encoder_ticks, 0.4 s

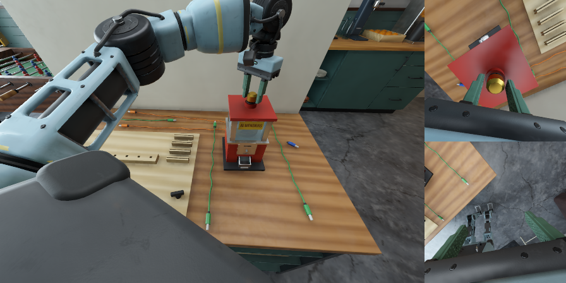R joints 148 54 -86 107 -57 114 -120, 378 -281 405, -1 1 -100, 0 -100 -1, 110. L joints 128 21 -96 61 -76 98 26, 607 175 270, -1 0 -100, 23 97 0, 42. Torso joints 452. Base. Head 32 45. Camera 155 43 520, 60 37 -71, 53 -85 0
3729,2668,1065,3260,1399,3351,683,110,3504,2292,953,2743,1184,3163,2346,42,452,0,0,2048,2413,2562

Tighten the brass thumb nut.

3727,2668,1064,3261,1398,3349,683,110,3528,2290,902,2745,1221,3137,2967,42,453,0,0,2048,2413,2562
